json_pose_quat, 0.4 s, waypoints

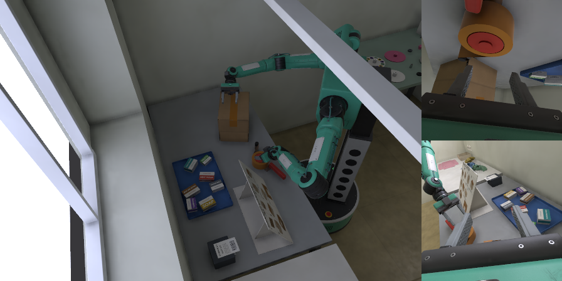R 649 107 332, -22 94 -24, 97 23 0, 70. L 406 294 124, 59 -40 -70, 56 83 0, 64. Base. Camera 187 1477 1635, 27 -60 -75, -94 -32 -8
{"right": {"position": [0.649, 0.107, 0.332], "rotation": [0.484, -0.489, -0.617, -0.381], "gripper": 0.070}, "left": {"position": [0.406, 0.294, 0.124], "rotation": [0.368, 0.267, 0.883, -0.113], "gripper": 0.064}, "base": [0.000, 0.000, 0.000]}

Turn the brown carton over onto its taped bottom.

{"right": {"position": [0.649, 0.109, 0.332], "rotation": [0.484, -0.490, -0.617, -0.381]}, "left": {"position": [0.406, 0.296, 0.124]}, "base": [0.002, -0.016, 0.000]}
